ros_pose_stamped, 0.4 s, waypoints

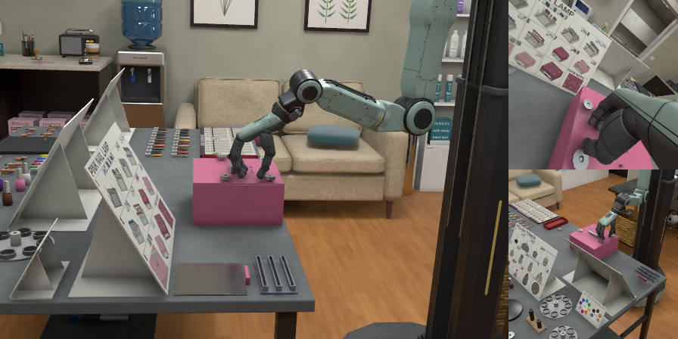R 550 87 137, 1 1 -100, 97 -26 0, 29, tips 21 35 147, 27 83 150, 5 83 149, -16 83 145. Base. Camera 697 1608 577, -10 -96 -27, -100 9 4
pose: {position: {x: 0.5495, y: 0.0869, z: 0.1368}, orientation: {x: -0.794, y: -0.607, z: -0.004, w: 0.001}}
gripper: {position: 0.0287}
thumb: {thumb_x: 0.0212, thumb_y: 0.0353, thumb_z: 0.1473}
index: {index_x: 0.0270, index_y: 0.0832, index_z: 0.1503}
middle: {middle_x: 0.0053, middle_y: 0.0829, middle_z: 0.1495}
ring: {ring_x: -0.0163, ring_y: 0.0832, ring_z: 0.1452}
base: {forward: 0.0000, left: 0.0000, turn_left: 0.000}

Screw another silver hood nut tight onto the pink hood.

pose: {position: {x: 0.5341, y: 0.0788, z: 0.1338}, orientation: {x: -0.794, y: -0.608, z: -0.002, w: 0.001}}
gripper: {position: 0.0429}
thumb: {thumb_x: 0.0167, thumb_y: 0.0204, thumb_z: 0.1493}
index: {index_x: 0.0270, index_y: 0.0828, index_z: 0.1496}
middle: {middle_x: 0.0052, middle_y: 0.0824, middle_z: 0.1497}
ring: {ring_x: -0.0163, ring_y: 0.0834, ring_z: 0.1453}
